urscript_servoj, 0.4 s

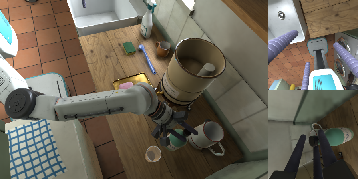R joints 91 69 111 52 34 63 42, 734 -871 277, 62 -58 -53, -78 -46 -42, 43. L joints 152 5 42 87 4 -90 70, 557 -10 294, 0 0 -100, 0 -100 0, 116. Torso joints 652. Camera 446 -912 849, 26 42 -87, 92 -38 9
servoj([1.5827, 1.1986, 1.9354, 0.9029, 0.5937, 1.0935, 0.7299]) # right
rq_move(162) # right
servoj([2.6601, 0.0818, 0.7359, 1.5202, 0.0765, -1.5685, 1.2184]) # left
rq_move(0) # left
set_torso([0.652])

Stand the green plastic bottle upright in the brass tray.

servoj([1.5668, 1.3790, 1.8986, 1.2737, 0.5434, 1.2177, 0.8591]) # right
rq_move(183) # right
servoj([2.6616, 0.0832, 0.7355, 1.5236, 0.0747, -1.5660, 1.2177]) # left
